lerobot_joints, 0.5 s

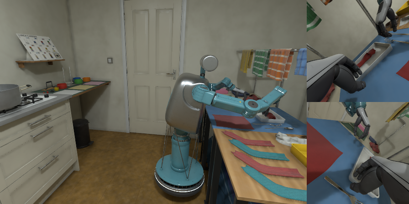R joints 92 16 -57 66 90 -82 -42, 622 -41 868, 0 1 -100, 7 100 1, 20, tips 15 30 125, 21 64 125, 4 64 125. L joints 71 54 -47 140 38 -93 62, 520 200 892, 24 -2 -97, -97 6 -24, 21, tips 15 -29 124, 21 -64 126, 4 -65 125. Torso joints 149. Base. Camera 4 -1371 1322, -18 94 -29, 98 18 0
{"right_j1.pos": 91.7, "right_j2.pos": 16.4, "right_j3.pos": -57.1, "right_j4.pos": 66.3, "right_j5.pos": 89.7, "right_j6.pos": -81.5, "right_j7.pos": -42.4, "right_grip.pos": 21, "right_thumb_x.pos": 15.1, "right_thumb_y.pos": 29.5, "right_thumb_z.pos": 124.8, "right_index_x.pos": 21.2, "right_index_y.pos": 64.1, "right_index_z.pos": 125.5, "right_middle_x.pos": 4.3, "right_middle_y.pos": 64.4, "right_middle_z.pos": 124.9, "left_j1.pos": 71.2, "left_j2.pos": 53.9, "left_j3.pos": -47.4, "left_j4.pos": 140.3, "left_j5.pos": 38.1, "left_j6.pos": -93.2, "left_j7.pos": 62.4, "left_grip.pos": 21, "left_thumb_x.pos": 15.1, "left_thumb_y.pos": -28.8, "left_thumb_z.pos": 124.2, "left_index_x.pos": 21.5, "left_index_y.pos": -64.2, "left_index_z.pos": 125.5, "left_middle_x.pos": 4.4, "left_middle_y.pos": -64.6, "left_middle_z.pos": 125.3, "t1.pos": 148.9, "forward.pos": 0.0, "left.pos": 0.0, "turn_left.pos": 0.0}

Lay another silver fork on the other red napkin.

{"right_j1.pos": 91.7, "right_j2.pos": 16.4, "right_j3.pos": -57.2, "right_j4.pos": 66.3, "right_j5.pos": 89.6, "right_j6.pos": -81.5, "right_j7.pos": -42.4, "right_grip.pos": 21, "right_thumb_x.pos": 15.2, "right_thumb_y.pos": 29.7, "right_thumb_z.pos": 124.1, "right_index_x.pos": 21.2, "right_index_y.pos": 64.3, "right_index_z.pos": 125.7, "right_middle_x.pos": 4.4, "right_middle_y.pos": 64.8, "right_middle_z.pos": 125.0, "left_j1.pos": 71.2, "left_j2.pos": 53.9, "left_j3.pos": -47.3, "left_j4.pos": 140.3, "left_j5.pos": 38.1, "left_j6.pos": -93.1, "left_j7.pos": 62.4, "left_grip.pos": 21, "left_thumb_x.pos": 14.9, "left_thumb_y.pos": -28.9, "left_thumb_z.pos": 124.3, "left_index_x.pos": 21.5, "left_index_y.pos": -64.0, "left_index_z.pos": 125.5, "left_middle_x.pos": 4.4, "left_middle_y.pos": -64.5, "left_middle_z.pos": 125.3, "t1.pos": 148.9, "forward.pos": 0.7, "left.pos": -7.7, "turn_left.pos": 0.0}
